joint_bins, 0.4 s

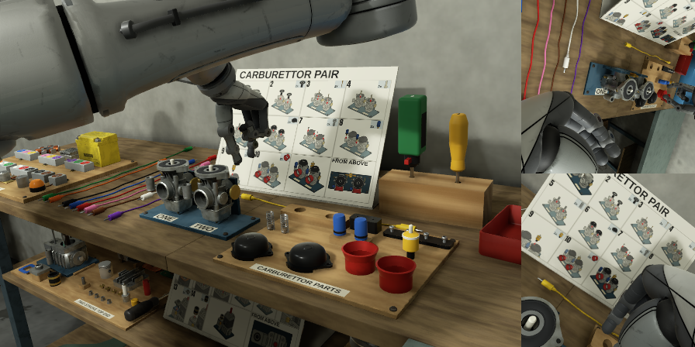R joints 90 48 -76 103 -120 77 -102, 631 -58 973, 3 0 -100, 100 0 3, 12, tips 15 31 134, 16 70 135, 7 47 80, -11 43 71. L joints 52 65 -42 52 -38 112 -128, 576 360 1089, -58 -80 18, -27 39 88, 22, tips 15 -31 134, 25 -69 136, 6 -70 135, -11 -70 131. Torso joints 660. Base. Camera -33 -636 1204, 74 60 -30, 61 -79 -8

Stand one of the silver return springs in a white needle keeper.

111 139 121 131 117 113 124 29 128 128 128 128 128 128 128 128 128 128 128 128 128 128 128 128 128 128 128 54 128 128 128 128 128 128 128 128 128 128 128 128 128 128 128 128
